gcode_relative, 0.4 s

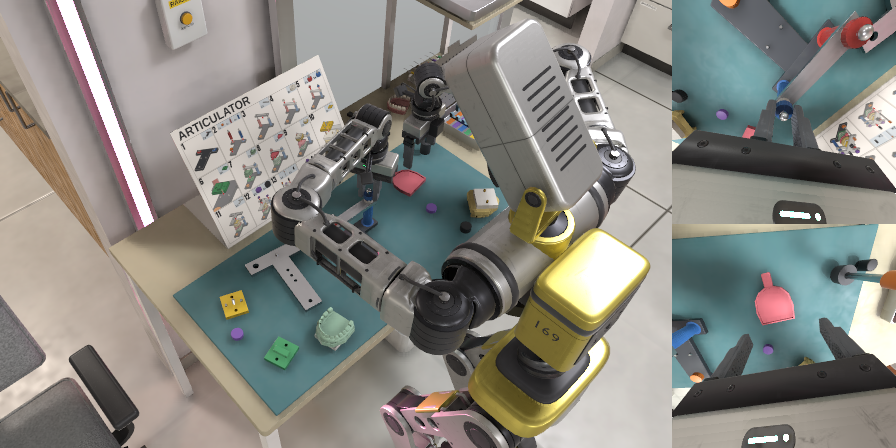R 462 -213 116, 0 0 -100, 17 -99 0, 94. L 439 -19 127, 0 0 -100, 90 44 0, 23. Base. Camera -203 657 1138, 48 -43 -77, -67 -74 -1

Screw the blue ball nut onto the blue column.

T2 G91 G1 X0.0 Y0.1 Z1.4 A0.3 B0.3 C6.8 S37.8
